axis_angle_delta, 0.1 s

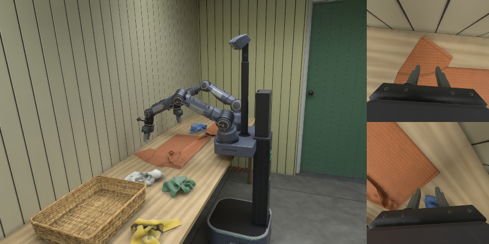R 631 -264 933, -7 -3 -100, 78 -63 -4, 37. L 686 228 929, 24 0 -97, 0 -100 0, 39. Base. Camera -396 1872 1612, 40 -87 -28, -91 -40 -5

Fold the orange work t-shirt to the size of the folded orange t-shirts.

right position: 1.2 -0.2 -1.4; rotation: 0.11 -0.13 0.99 9.1
left position: 1.6 0.0 -1.5; rotation: 0.07 -1.00 0.00 3.6
base: 0.0 0.0 0.0
